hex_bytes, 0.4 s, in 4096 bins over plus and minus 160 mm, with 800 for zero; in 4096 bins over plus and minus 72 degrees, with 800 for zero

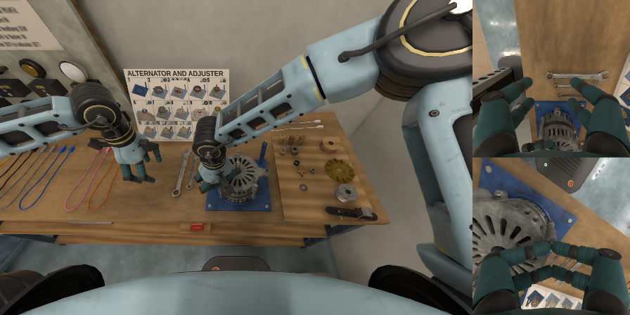R -61 467 240, -4 100 7, -86 0 -51, 0, tips 19 -8 108, 19 8 108, -19 5 107, -19 -5 107. L -258 413 255, 0 100 1, 1 -1 100, 55, tips 19 35 132, 19 -36 131, -19 -35 131, -19 35 131. Base. Head 0 54. Camera 577, 0 81 58, 100 0 0

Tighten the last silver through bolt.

7FB7FD801800800800F5580074B8738008F98998008D089080073288F80580480380080080082E800800800800800800800800800800800800800800800800800
